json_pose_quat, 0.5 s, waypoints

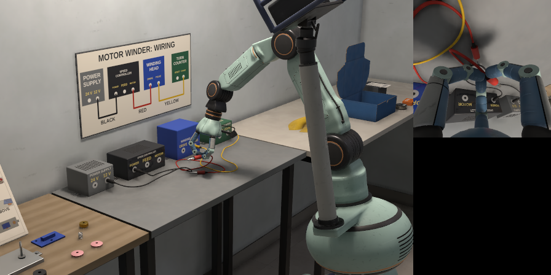R 467 83 868, 11 28 -95, -6 96 27, 2, tips 0 -4 131, 12 7 132, -9 3 131. Base. Camera -852 1686 1616, 60 -74 -31, -78 -63 0
{"arm": {"position": [0.467, 0.083, 0.868], "rotation": [0.061, -0.023, 0.988, 0.139], "gripper": 0.002, "thumb": [0.000, -0.004, 0.131], "index": [0.012, 0.007, 0.132], "middle": [-0.009, 0.003, 0.131]}, "base": [0.000, 0.000, 0.000]}

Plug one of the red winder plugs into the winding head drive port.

{"arm": {"position": [0.512, 0.035, 0.864], "rotation": [0.110, 0.266, 0.950, 0.121], "gripper": 0.000, "thumb": [0.000, 0.001, 0.128], "index": [0.003, 0.001, 0.126], "middle": [-0.001, 0.000, 0.126]}}
